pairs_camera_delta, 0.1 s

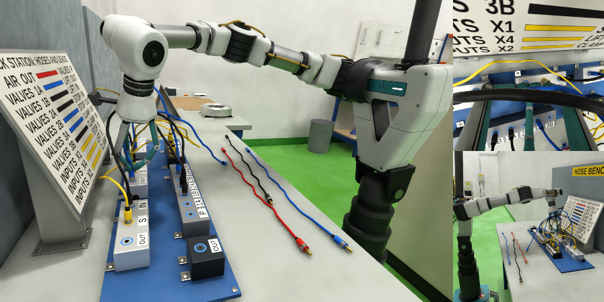R -236 39 620, -27 81 53, 33 -44 84, 2, tips 0 -8 197, 6 4 198, -5 5 198. Base. Camera 354, 6 -94 -35

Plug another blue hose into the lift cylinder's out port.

position x=-2 y=+12 z=+10 rotation rx=+0.8 ry=+0.1 rz=-0.1 grip=+61 thumb thumb_x=+0 thumb_y=+34 thumb_z=-17 index index_x=-43 index_y=-26 index_z=-29 middle middle_x=+42 middle_y=-27 middle_z=-29 | base forward=+0 left=+0 turn_left=+0.0
